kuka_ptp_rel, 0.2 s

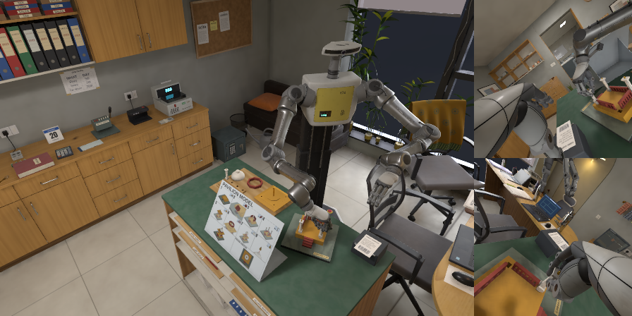R joints 41 31 -23 73 71 -72 -43, 732 -227 113, 1 6 -100, 44 90 6, 3, tips 18 46 131, 26 67 133, 6 66 130, -11 43 71. L joints 49 44 -61 105 32 -32 36, 697 30 232, 28 -31 -91, -62 67 -42, 104, tips 9 10 133, 25 -112 135, 6 -113 135, -11 -113 131. Torso joints 914. Base. Camera 1665 -641 1183, -83 3 -56, 7 100 -5

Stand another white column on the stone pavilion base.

R: PTP_REL {A1 0.02, A2 -0.15, A3 -0.06, A4 -0.54, A5 0.03, A6 0.23, A7 -0.43}
R: GRIP(0.0)
